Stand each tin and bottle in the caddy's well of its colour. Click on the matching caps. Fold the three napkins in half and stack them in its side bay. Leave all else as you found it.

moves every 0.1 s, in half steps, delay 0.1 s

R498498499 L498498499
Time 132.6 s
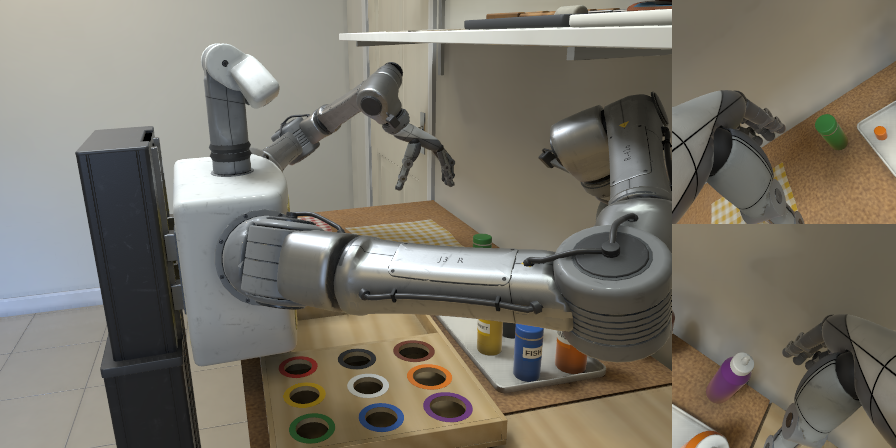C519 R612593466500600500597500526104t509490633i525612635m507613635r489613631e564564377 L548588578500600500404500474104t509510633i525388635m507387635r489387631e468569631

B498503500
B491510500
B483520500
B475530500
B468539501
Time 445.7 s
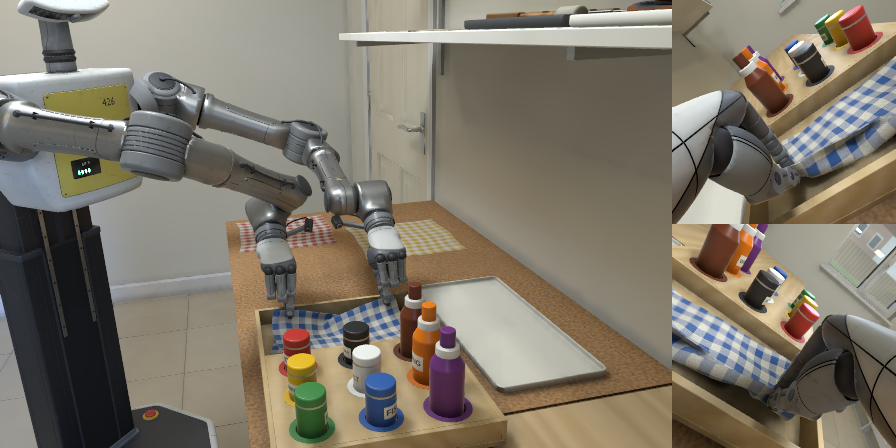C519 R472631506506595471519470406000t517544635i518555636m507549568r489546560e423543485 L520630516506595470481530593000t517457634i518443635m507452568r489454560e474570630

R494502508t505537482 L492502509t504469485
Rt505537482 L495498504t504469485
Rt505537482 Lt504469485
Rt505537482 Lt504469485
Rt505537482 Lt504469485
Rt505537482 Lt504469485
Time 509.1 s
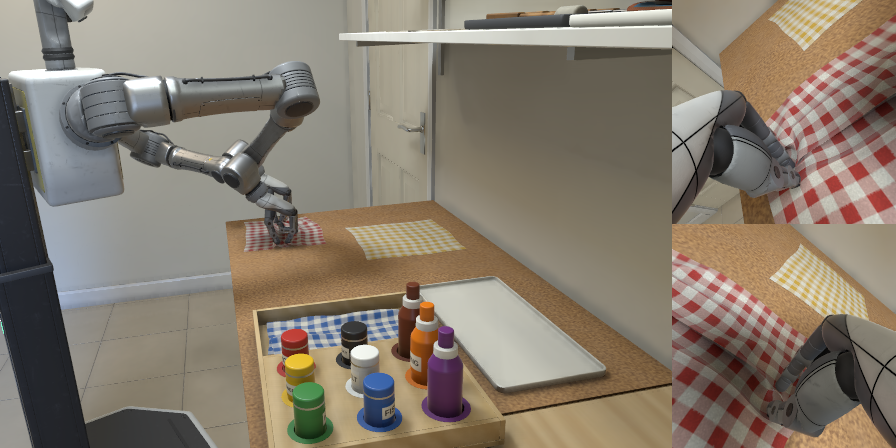C519 R456639634498600500598502518004t516535634i517564636m507547580r489543571e474532580 L448639683498600500402498483000t517458636i518442636m507453580r489457571e343586715

Lt505463482r500500497
Lt505463482m500500497r500500497
Lt505463482m500500497r500500497
Ri498513501 Lt505463482m500500497r500500497
Lt505464482m500500497r500499497
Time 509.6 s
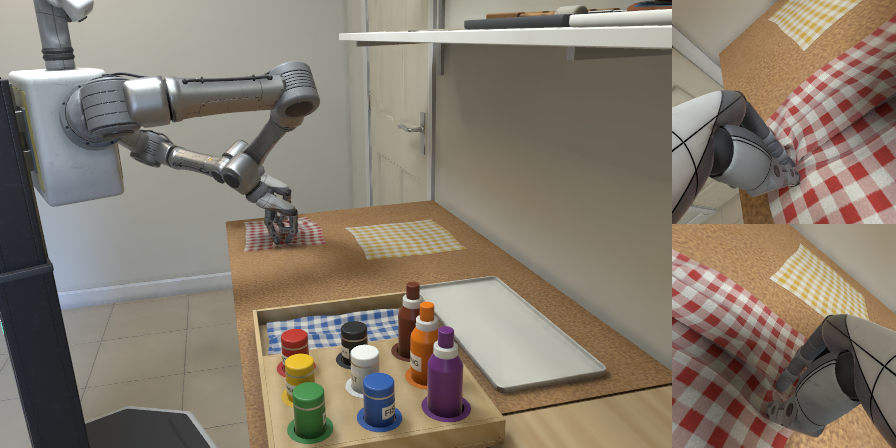C519 R456639634498600500598502518005t516535634i517565636m507547580r489543571e474532580 L448639683498600500402498483000t517456635i518442636m507453575r489457566e343586715

Lt505464482m500500497r500499497
Lt505464483m500500497
Lt504464483m500500497r500499498
Ri498510502 Lt504465483m500499497
Lt504465482r500499499
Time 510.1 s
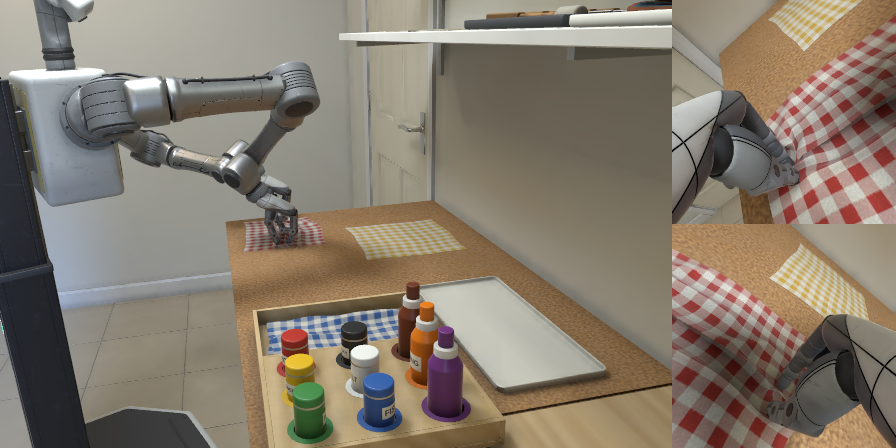C519 R456640634498600500598502518006t516535634i517567635m507547580r489543571e474532580 L448639683498600500401498483000t518455635i517441637m507453569r489455561e343586715

Lt504465482m500499499r500498499
Ri498509502 Lt504465483
Lt504466483
Lt504466483
Ri498508502 Lt504466483
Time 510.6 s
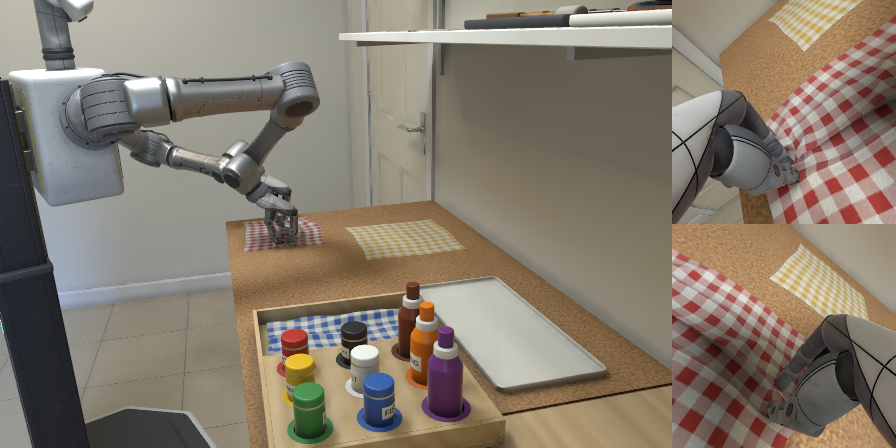C519 R456639634498600500598502517006t516535634i517567636m507547580r489543571e474532580 L448639683498600500401498483000t518454635i517440637m507452568r489453560e343586714

Lt504466483
Lt504466483
Lt504466483
Ri499508501 Lt504466483
Lt504466483
Lt504466483
Lt504466483
Lt504466483
Lt504466483
Ri499507501 Lt504466483
Lt504466483
Lt504466483
Lt504466483
Lt504466483
Lt504466483
Lt504466483
Ri498506502 Lt504466483
Lt504466483
Lt504466483
Lt504466483
Lt504466483
Lt504466483
Lt504466483
Ri499506501 Lt504466483
Lt504466483
Lt504466483
Lt504466483
Lt504466483
Lt504466483
Lt504466483
Lt504466483
Ri499506500 Lt504466483
R499500498500500500500 Lt504466483
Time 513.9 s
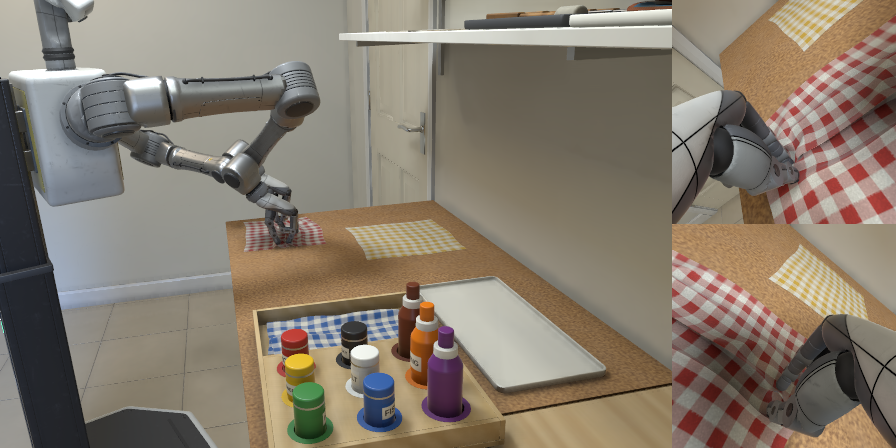C519 R456639634498600500598502517005t516535634i517566636m507547580r489543571e474532580 L448639683498600500402498483000t518454635i517440637m507452568r489453560e343586715

Lt504466483
Lt504466483
Ri499502501 Lt504466483
Ri499501501 Lt504466483
R499502498i499500501 Lt504466483
R499506498 Lt504466483
R499506498499500502500i500499500 Lt504466483
Lt504466483
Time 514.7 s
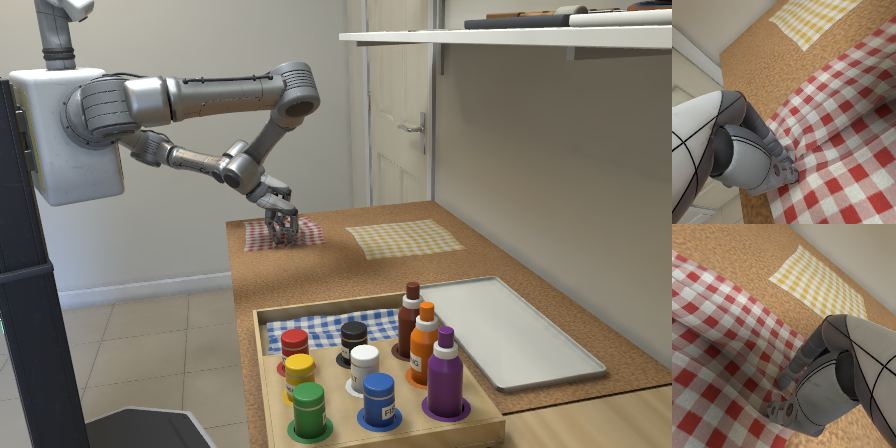C519 R456639634498600500598502517006t516535634i516568636m507547580r489543571e474532580 L448639683498600500402498483000t518454635i517440637m507452568r489453560e343586715

Lt504466483
Ri500499499 Lt504466483
Lt504466483
Ri500498499 Lt504466483
R499498498500500500500i500498500 L499498498500500500500t504466483
Ri500497500 Lt504466483
Lt504466483
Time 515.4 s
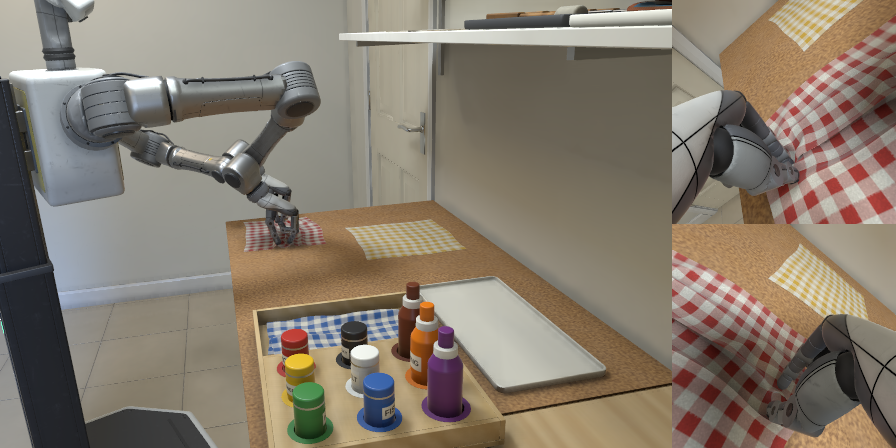C519 R457639634498600500598502517006t516535634i517567635m507547580r489543571e474532580 L448639683498600500402498483000t518454635i517440637m507452568r489453560e343586715

R498498499i500499500 Lt504466483
Lt504466483
Ri500499500 Lt504466483
R499500498t500501500 Lt504466483
Rt500506498i501493498m500500499r500500499 Lt504466483
R499502498t500502500i500499500m499500500r500501500 Lt504466483
Rt500503499i501497499r500500499 Lt504466483
Rt501509497i502491496m500500498r500500498 Lt504466483
